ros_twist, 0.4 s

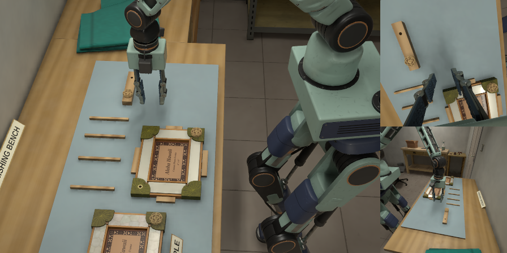R 478 -102 80, -1 0 -100, -99 17 1, 43. Base. Camera 457 893 1037, -6 -67 -74, -100 10 -1

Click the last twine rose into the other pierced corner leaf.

twist: {linear: {x: 0.144, y: -0.138, z: 0.000}, angular: {x: 0.01, y: 0.00, z: 0.02}}
gripper: {position: 0.043}
cmd_vel: {linear: {x: 0.000, y: 0.000}, angular: {z: 0.000}}
